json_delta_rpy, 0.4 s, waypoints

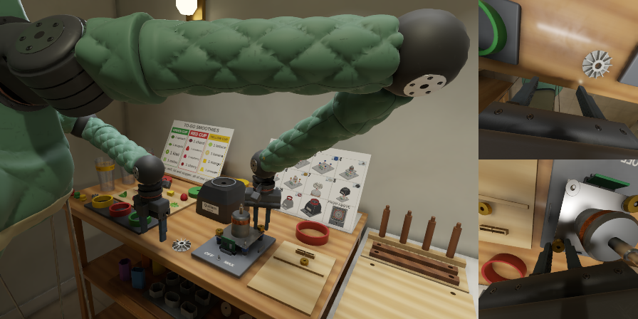R 478 -522 68, 0 0 -100, -15 99 0, 24. L 356 -204 48, 0 -1 -100, -29 -96 1, 74. Base. Camera -314 -654 524, 93 25 -28, 27 -96 3

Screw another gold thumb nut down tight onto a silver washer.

{"right": {"position": {"x": 1.0, "y": 0.6, "z": -1.1}, "rotation": {"roll": 0.2, "pitch": -0.5, "yaw": -51.4}, "grip": 0.17}, "left": {"position": {"x": 0.1, "y": -0.1, "z": -0.1}}, "base": {"forward": 0.1, "left": 0.1, "turn_left": 0.0}}
